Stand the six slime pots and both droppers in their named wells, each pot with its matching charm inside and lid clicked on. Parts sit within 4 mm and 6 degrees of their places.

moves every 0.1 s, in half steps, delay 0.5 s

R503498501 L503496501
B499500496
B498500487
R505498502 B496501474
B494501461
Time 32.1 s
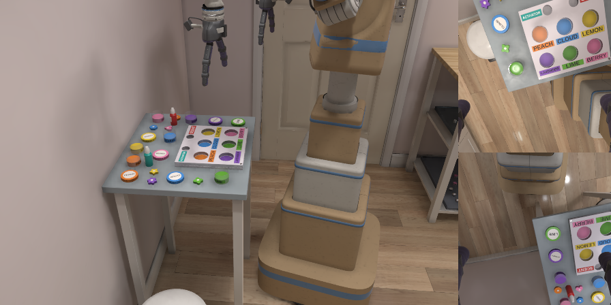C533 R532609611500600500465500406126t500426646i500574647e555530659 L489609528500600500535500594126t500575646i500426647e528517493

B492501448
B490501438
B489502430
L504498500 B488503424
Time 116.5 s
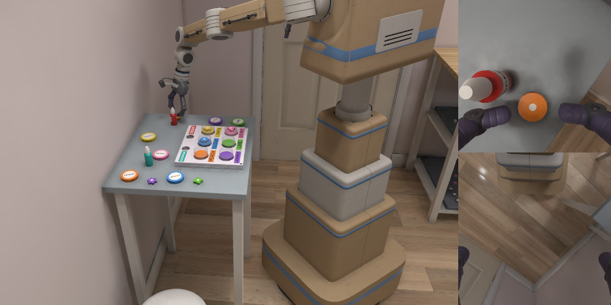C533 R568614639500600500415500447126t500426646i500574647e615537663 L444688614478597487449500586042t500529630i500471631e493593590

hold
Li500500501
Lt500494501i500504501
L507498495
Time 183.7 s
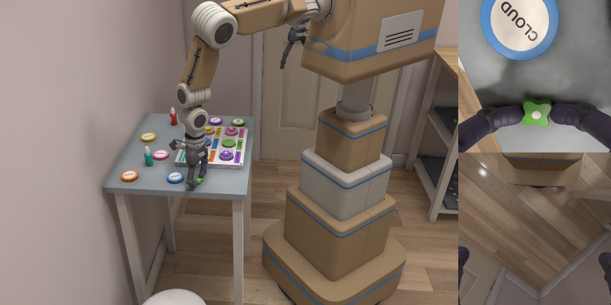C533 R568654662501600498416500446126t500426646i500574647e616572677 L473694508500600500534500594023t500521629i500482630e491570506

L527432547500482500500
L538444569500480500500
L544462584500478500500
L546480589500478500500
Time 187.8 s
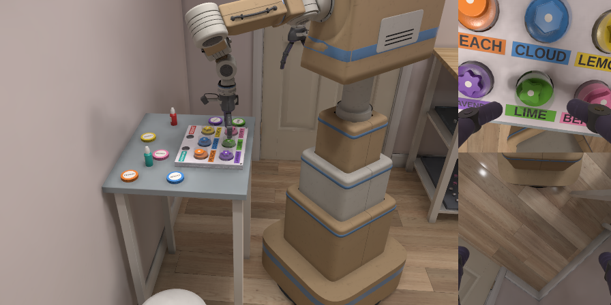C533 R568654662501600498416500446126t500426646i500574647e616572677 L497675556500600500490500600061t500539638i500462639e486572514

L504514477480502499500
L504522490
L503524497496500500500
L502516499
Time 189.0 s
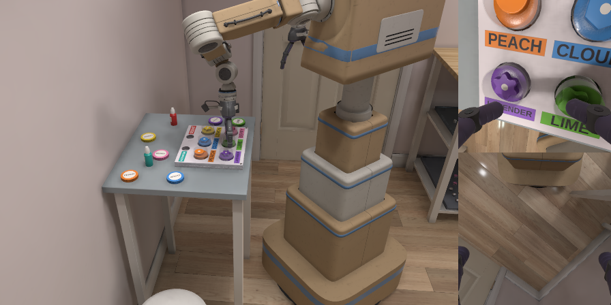C533 R568654662501600498416500446126t500426646i500574647e616572677 L498680546502597476493524597059t500537637i500462639e483580523

hold
L503492501t500505502
L503482501t500506502
L502472499t500504501
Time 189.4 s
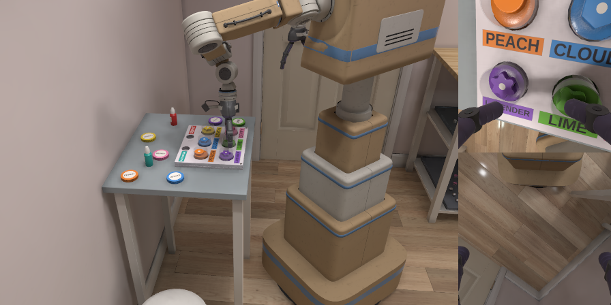C533 R568654662501600498416500446126t500426646i500574647e616572677 L498680547502597476493524597058t500536638i500462639e482580524

L502468499t500499499
L502476499
Lt500498499
hold
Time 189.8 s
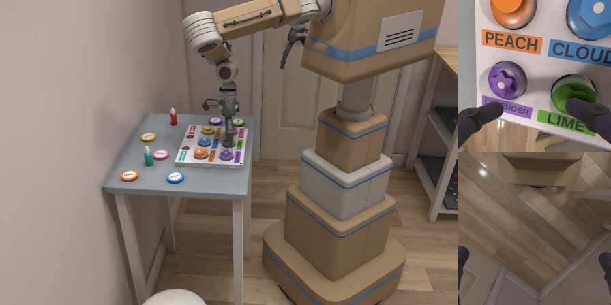C533 R568654662501600498416500446126t500426646i500574647e616572677 L498679547502597477493523597061t500539639i500462639e482580524

hold
L487488488
L465482473
L442482457
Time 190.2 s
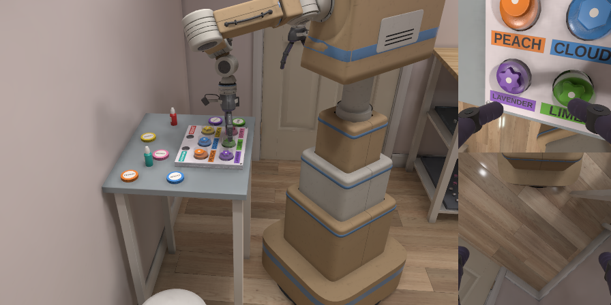C533 R568654662501600498416500446126t500426646i500574647e616572677 L498675547502597476493524597061t500539639i500462639e483578523

L427490447
L419498444
L419506444498502501500
L440516457
L463524472
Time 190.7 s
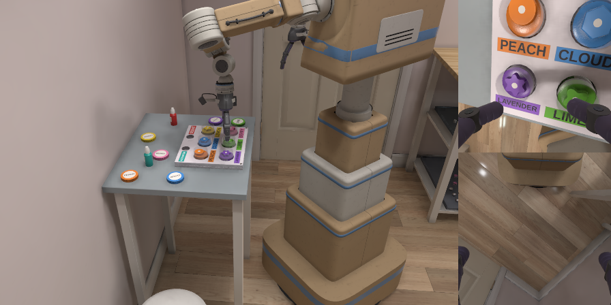C533 R568654662501600498416500446126t500426646i500574647e616572677 L494673545502597476493524597061t500539638i500462639e484576520

L486526486
L498524494
L502516499
L503508501501500502500
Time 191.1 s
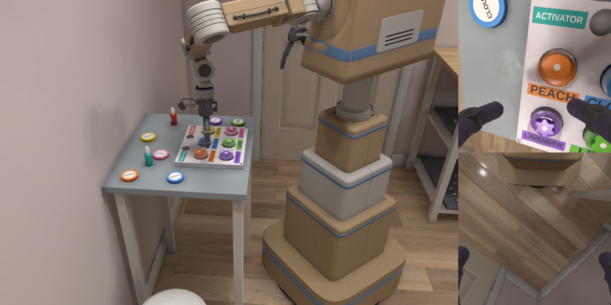C533 R568654662501600498416500446126t500426646i500574647e616572677 L478673534502597476493524597061t500539638i500462639e487570512

L504502500
L506502498
L507500497
L509500496
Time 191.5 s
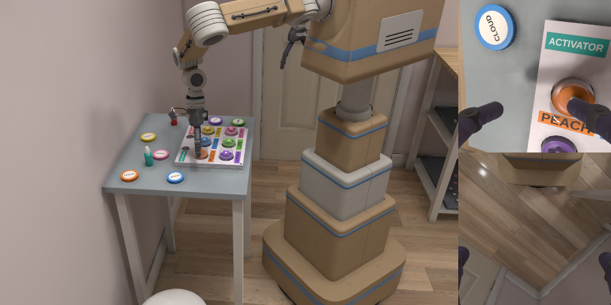C533 R568654662501600498416500446126t500426646i500574647e617572677 L473679530502597475494525597061t500539638i500462639e487572513

L512500497
L512500497t500502501
Lt500503501
L506498498
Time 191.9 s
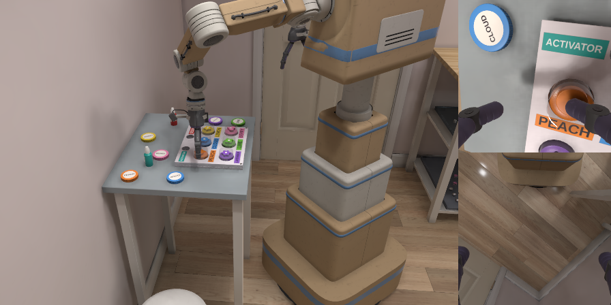C533 R568654662501600498416500446126t500426646i500574647e616572677 L473680530501597476494524597059t500537638i500462639e486572514

L506490498t500504501
L504482499
L502472499t500501501
L503468501t500499500
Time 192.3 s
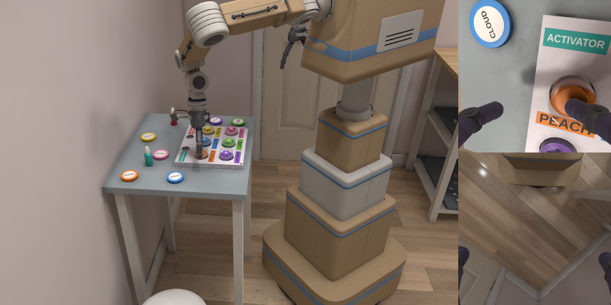C533 R568654662501600498416500446126t500426646i500574647e616572677 L474680530501597476494524597058t500537637i500462639e487572513

L504476500
hold
Lt500499500
hold
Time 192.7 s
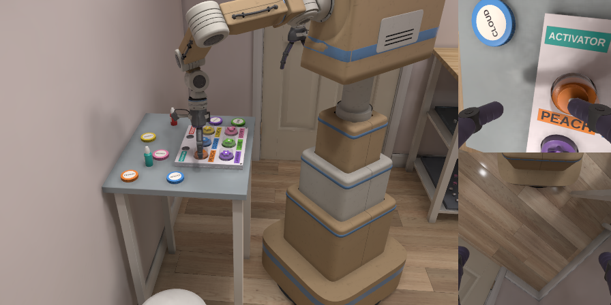C533 R568654662501600498416500446126t500426646i500574647e616572677 L474679530501597476494524597062t500540638i500462639e487571513

L503494503
L511484517504500500500
L520476539512500502500
L532476563518500501500
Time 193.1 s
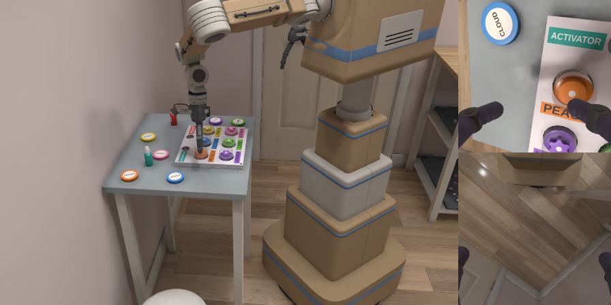C533 R568654662501600498416500446126t500426646i500574647e617572677 L474675530501597476494524597061t500539638i500462639e488569511

L539482581520500501500
L543488592522500500500
L542494593522500502500
L543496591524500501500
L543498592523500499500
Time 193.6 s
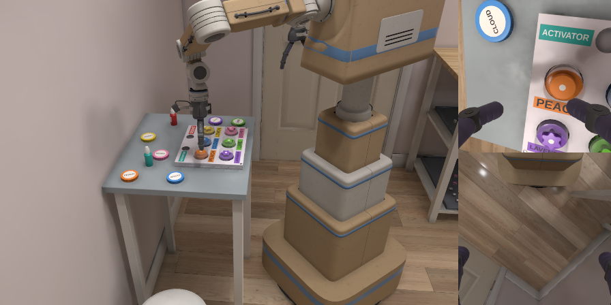C533 R568654662501600498416500446126t500426646i500574647e616572677 L476672534501598479494521598060t500538638i500462639e488568510

L544500594523500499500
L543502592522500502500
L543508592524500501500
L540514585522500502500e484526541
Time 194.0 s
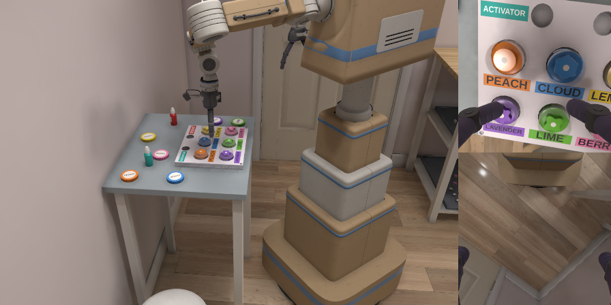C533 R568654662501600498416500446126t500426646i500574647e616572677 L483670552500600494493506600060t500538638i500462639e487570513

L533524566520500501500e489522537
L522528543515500500500
L511528517
L506526504
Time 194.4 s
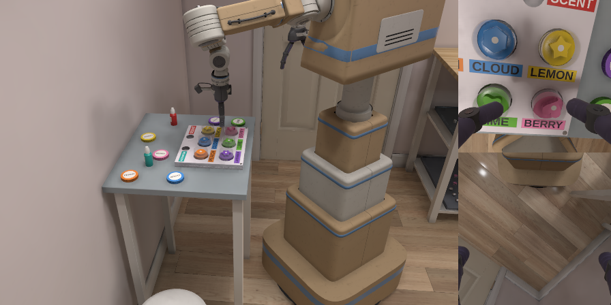C533 R568654662501600498416500446126t500426646i500574647e616572677 L492671572499600510494490599060t500538638i500462639e484575519

L502516499
L504508499
hold
L503500497i500499500
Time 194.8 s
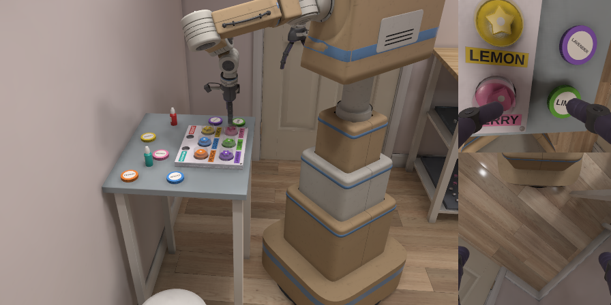C533 R568654662501600498416500446126t500426646i500574647e616572677 L498676587499597523494477597060t500538638i500462639e481580527

L502500495i500498500
L503498490
L504498490i500497501
L505498491i500497501
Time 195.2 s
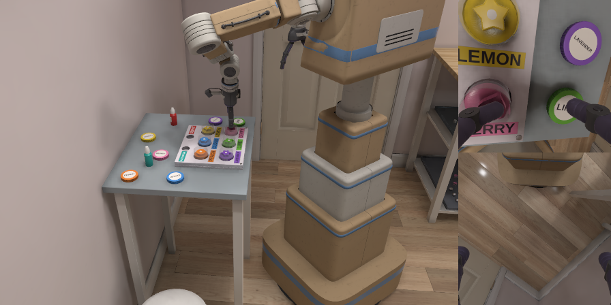C533 R568654662501600498416500446126t500426646i500574647e616572677 L498680587499597524494476597059t500538638i500463639e481582528

Li500497501
L503496497i500496501
L504490499
L502480499
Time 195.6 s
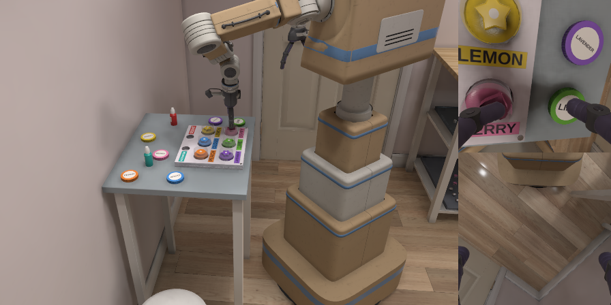C533 R568654662501600498416500446126t500426646i500574647e616572677 L498680587499597524494476597058t500539638i500464638e482582527

L502470499i500499501
L502468499i500501500
L502476499i500502500
hold
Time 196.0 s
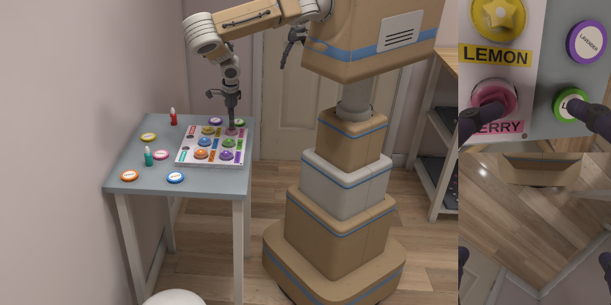C533 R568654662501600498416500446126t500426646i500574647e616572677 L499680585499597524494476597059t500539638i500463638e482581526

L502496499
hold
L501496504
L490490519496496500500
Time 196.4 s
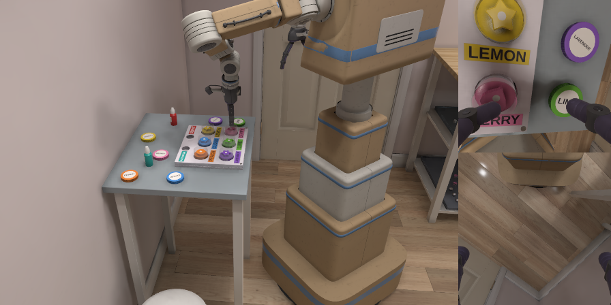C533 R568654662501600498416500446126t500426646i500574647e616572677 L499676585499597524494476597062t500538639i500460639e482579525

L475484540489490500500
L457486565482486499500
L448498579480484497500
L450524580478482498500
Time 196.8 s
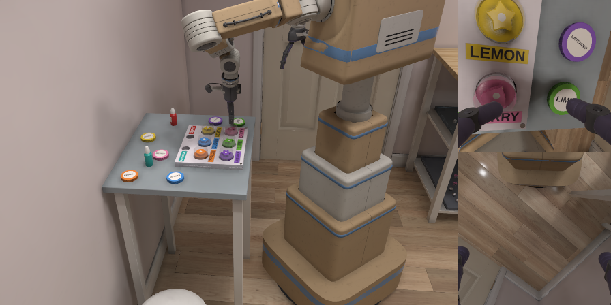C533 R568654662501600498416500446126t500426646i500574647e616572677 L498675586499597524494476597061t500538638i500461639e482579525

L461550563480482497500
L476558538482484499500e510530591
L491552514487488501500
L499530503
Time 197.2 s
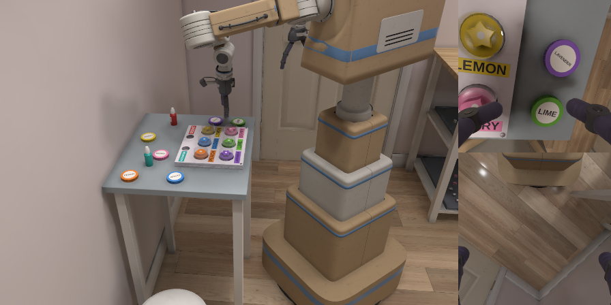C533 R568654662501600498416500446126t500426646i500574647e616572677 L492673595499599516487484598061t500538638i500461639e479581534

hold
hold
L504498499500500500500
hold
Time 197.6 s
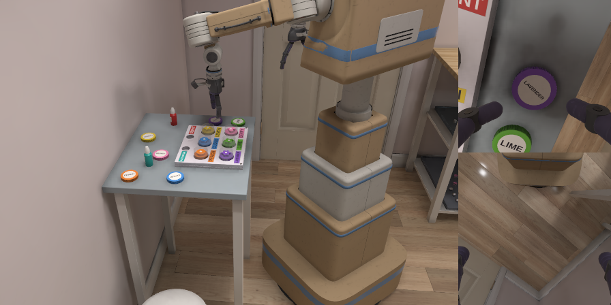C533 R568654662501600498416500446126t500426646i500574647e616572677 L484683606500600502475499597061t500538638i500462639e479588556

hold
L501510497
L501524497
L501524497
